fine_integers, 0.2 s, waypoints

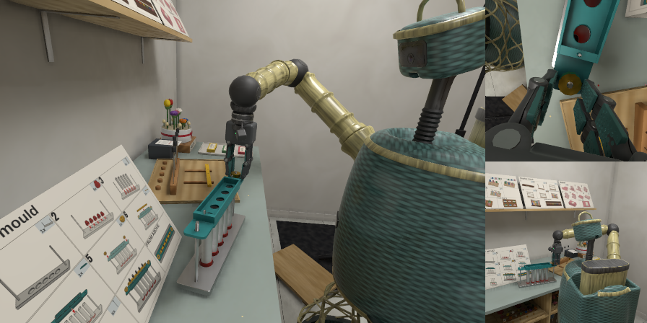R 515 44 174, 1 1 -100, 100 3 1, 36. Base. Camera 282 745 474, 28 -89 -35, -94 -33 8
51481,4392,17439,-21813,-22587,-209,3558,0,0,0

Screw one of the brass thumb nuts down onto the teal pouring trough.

52165,4591,17424,-16052,-26980,-72,3560,5,6,0
